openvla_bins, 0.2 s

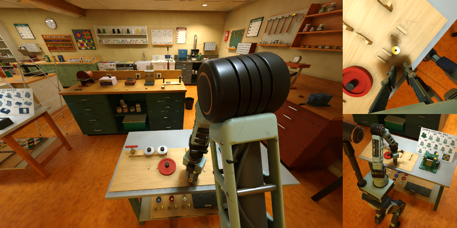R 110 357 635, 0 84 54, 82 31 -48, 24. Base. Camera 678, 0 -84 -54

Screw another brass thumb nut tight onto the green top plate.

128 126 127 128 128 128 29 128 128 128
